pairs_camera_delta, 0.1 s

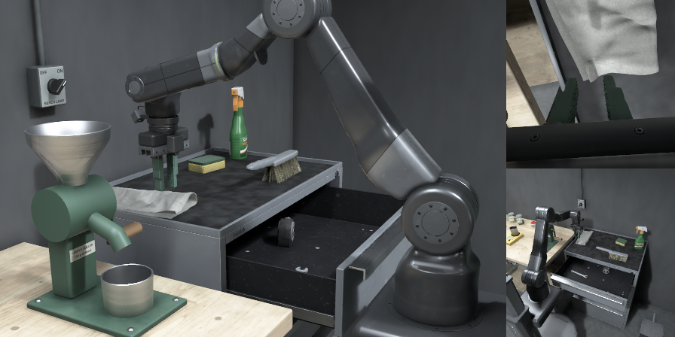R -194 33 1351, 1 97 24, 60 -20 78, 28. Camera 598, -1 -97 -25

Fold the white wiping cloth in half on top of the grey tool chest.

position x=+7 y=+18 z=+2 rotation rx=-0.1 ry=-13.1 rz=-3.4
